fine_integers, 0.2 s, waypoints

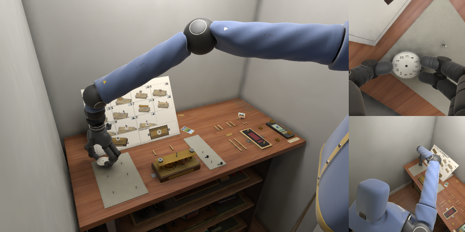R 955 87 890, 0 0 -100, -99 -14 0, 44, tips 0 -36 161, 15 31 160, -15 31 160. Base. Camera 293 613 1630, 42 -74 -53, -86 -52 4
95500,8660,89042,23668,-20642,46,4403,0,-3551,16060,1517,3099,16040,-1517,3105,16029,0,0,0

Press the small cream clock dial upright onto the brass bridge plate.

93811,7821,90576,23211,-21149,25,2948,0,-2255,15469,1517,1999,15636,-1517,2004,15626,-2,3,0
